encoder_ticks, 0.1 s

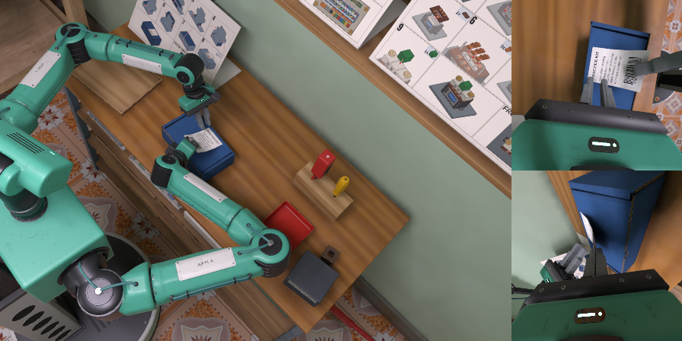R joints 95 28 -102 130 -149 73 17, 535 15 117, 74 35 -58, -62 2 -78, 0. L joints 84 32 -77 95 97 -80 -30, 612 54 118, 0 -39 -92, -100 3 -1, 14. Torso joints 536. Base. Camera 79 -548 1446, 37 25 -89, 75 -65 13
3133,2365,887,3525,355,2875,2245,0,3008,2415,1174,3128,3148,1138,1709,14,536,0,0,2048

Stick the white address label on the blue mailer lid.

3119,2360,866,3530,323,2879,2264,0,3017,2369,1148,3114,3124,1136,1744,14,535,0,0,2048
